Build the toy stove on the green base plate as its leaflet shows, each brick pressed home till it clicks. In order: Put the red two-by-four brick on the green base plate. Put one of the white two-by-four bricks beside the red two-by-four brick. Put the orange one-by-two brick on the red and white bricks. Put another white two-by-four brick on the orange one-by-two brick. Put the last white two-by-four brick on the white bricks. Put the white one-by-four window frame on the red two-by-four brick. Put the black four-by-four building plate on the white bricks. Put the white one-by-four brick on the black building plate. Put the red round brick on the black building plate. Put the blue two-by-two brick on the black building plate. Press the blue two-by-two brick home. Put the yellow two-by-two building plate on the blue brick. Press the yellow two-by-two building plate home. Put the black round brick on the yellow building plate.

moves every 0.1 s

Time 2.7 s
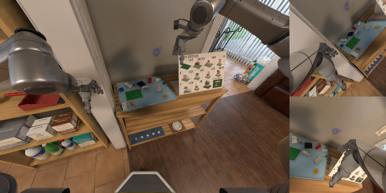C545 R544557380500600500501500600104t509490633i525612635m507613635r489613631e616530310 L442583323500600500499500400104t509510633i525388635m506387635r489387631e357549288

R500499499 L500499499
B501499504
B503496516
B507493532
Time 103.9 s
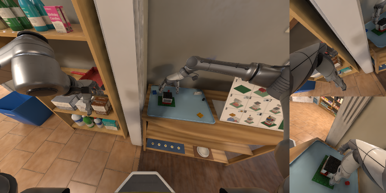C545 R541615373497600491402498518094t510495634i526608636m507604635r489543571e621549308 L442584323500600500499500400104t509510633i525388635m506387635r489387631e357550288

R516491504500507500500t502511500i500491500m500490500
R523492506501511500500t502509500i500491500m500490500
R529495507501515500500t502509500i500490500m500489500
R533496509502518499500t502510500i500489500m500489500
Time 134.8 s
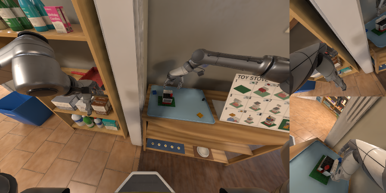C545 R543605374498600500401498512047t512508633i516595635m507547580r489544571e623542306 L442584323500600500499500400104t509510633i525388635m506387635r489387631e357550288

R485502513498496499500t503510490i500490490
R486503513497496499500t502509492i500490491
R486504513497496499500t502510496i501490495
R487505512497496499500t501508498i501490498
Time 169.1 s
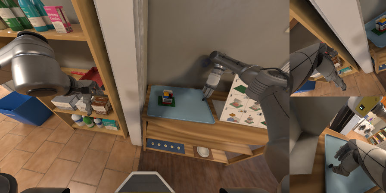C545 R613624376500600500437500422027t515529634i525572635m507572635r489543571e612557315 L442584323500600500499500400104t509510633i525388635m506387635r489387631e357550288

R498499499
hold
hold
hold
R500505498
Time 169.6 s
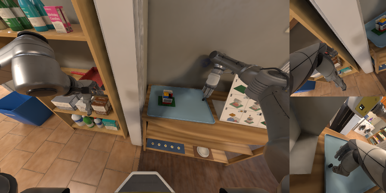C545 R613624376500600500437500422027t515529634i525572635m507572635r489543571e612557315 L442584323500600500499500400104t509510633i525388635m506387635r489387631e357550288

R499511498e492504504
R499516498
R499516498
R499516497
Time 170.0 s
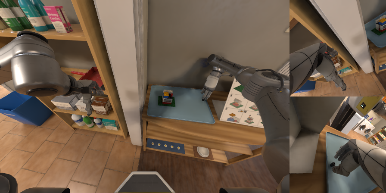C545 R613630376500600500437500422027t515529634i525572635m507572635r489543571e610559316 L442584323500600500499500400104t509510633i525388635m506387635r489387631e357550288

R499513498
R500509498
R500506498
R499503498
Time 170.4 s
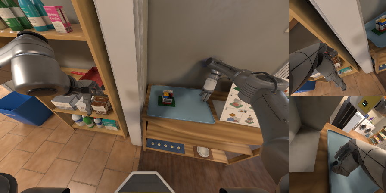C545 R613634376500600500437500422027t515529634i525572635m507572635r489543571e609562317 L442584323500600500499500400104t509510633i525388635m506387635r489387631e357550288

hold
hold
hold
Rt500503500i500497500m500496500
Rt501504500i500496500m500495500
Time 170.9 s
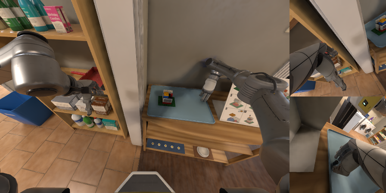C545 R613635376500600500437500422024t515530634i525571635m507570635r489543571e609562317 L442584323500600500499500400104t509510633i525388635m506387635r489387631e357550288

Ri500496500m500495500
Rt501503500i500496500m500495500
Rt500503501i500496500m500495500
Ri500496500m500495500
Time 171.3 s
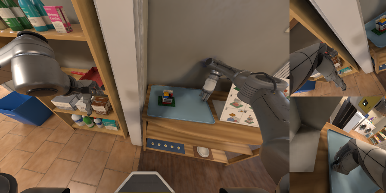C545 R613635376500600500437500422014t516534634i525566635m507564636r489543571e609562317 L442584323500600500499500400104t509510633i525388635m506387635r489387631e357550288

Rt501504500i500495500m500495500
Rt501506500i500495500m500495500
Rt501504500i500495500m500497500
Rt500502499i500499500m500498499
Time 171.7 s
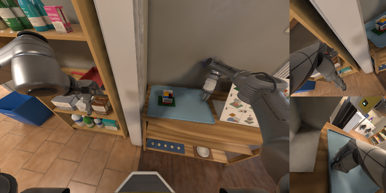C545 R613635376500600500437500422009t516536635i526562636m507561636r489543571e609562317 L442584323500600500499500400104t509510633i525388635m506387635r489387631e357550288

Rt501508497i499497498m500496497r500500499
Rt501514495i499495497m500493496r500500497
Rt502518494i499493497m499492496
Rt501516495r500500497
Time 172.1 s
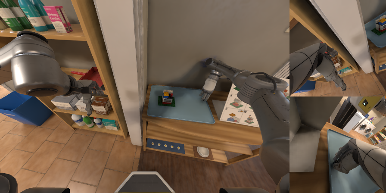C545 R612635376500600500437500422007t516538634i526562635m507560635r489543568e609562317 L442584323500600500499500400104t509510633i525388635m506387635r489387631e357550288

Rt501515495r500500497
R500498498t501514495i498492497r500500497
R500495498t501510497i498494498m500496498r500501497
R499490498t500509497r500501497
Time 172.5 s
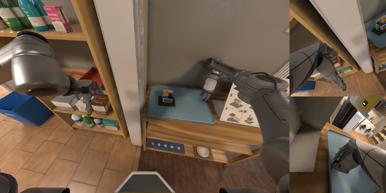C545 R613634376500600500437500422006t517538634i526562635m506559635r489544565e609562317 L442584323500600500499500400104t509510633i525388635m506387635r489387631e357550288

R494484498500501500500t500510497r500501497
R485479498t500510497r500501497
R473476497500502500500t500510497
R461474496500503500500t500510497r500501498e510482493
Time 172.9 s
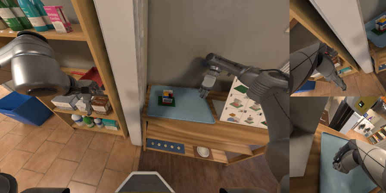C545 R605626375500600500435500424007t516538634i525562635m506559635r489545561e613558314 L442584323500600500499500400104t509510633i525388635m506387635r489387631e357550288

R453474496500504500500t500512496i499493498m500495498r500501499
R448476496500505501500t500513496r500501499
R445478496500505501500t501515495i498492497m500494497
R444479496500506501500t500515495e494490505
